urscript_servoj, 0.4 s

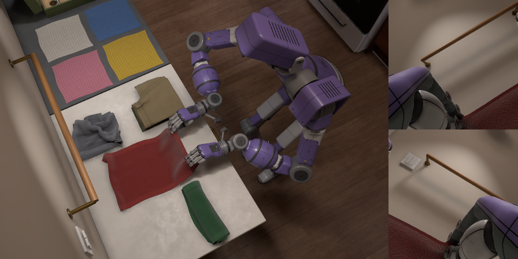R joints 83 43 -90 119 -42 -76 102, 568 -79 905, 82 9 -56, 56 -1 83, 0, tips 16 43 124, 21 53 126, 3 49 126, -12 47 121. L joints 45 28 -42 118 -46 -47 72, 571 69 906, 82 -12 -56, -56 1 -83, 0, tips 15 -43 124, 22 -50 126, 3 -48 125, -13 -47 122. Torso joints 375. Base. Camera 828 607 2415, -20 -39 -90, -88 47 0
servoj([1.4447, 0.7480, -1.5675, 2.0811, -0.7313, -1.3237, 1.7889]) # right
rq_move(255) # right
set_thumb([0.016, 0.043, 0.124]) # right
set_index([0.021, 0.053, 0.126]) # right
set_middle([0.003, 0.049, 0.126]) # right
set_ring([-0.012, 0.047, 0.121]) # right
servoj([0.7772, 0.4826, -0.7401, 2.0678, -0.8016, -0.8196, 1.2571]) # left
rq_move(255) # left
set_thumb([0.015, -0.043, 0.124]) # left
set_index([0.022, -0.050, 0.126]) # left
set_middle([0.003, -0.048, 0.125]) # left
set_ring([-0.013, -0.047, 0.122]) # left
set_torso([0.375])
set_base([0.000, 0.000, 0.0000])

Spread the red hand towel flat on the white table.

servoj([1.3587, 0.7509, -1.6387, 2.1003, -0.8450, -1.3919, 1.8335]) # right
set_thumb([0.021, 0.081, 0.101]) # right
set_index([0.019, 0.027, 0.113]) # right
set_middle([0.005, 0.034, 0.117]) # right
set_ring([-0.012, 0.047, 0.122]) # right
servoj([0.6260, 0.4927, -0.7487, 2.0837, -0.9869, -0.7893, 1.3770]) # left
set_thumb([0.021, -0.080, 0.101]) # left
set_index([0.017, -0.024, 0.112]) # left
set_middle([0.005, -0.037, 0.118]) # left
set_ring([-0.013, -0.048, 0.122]) # left
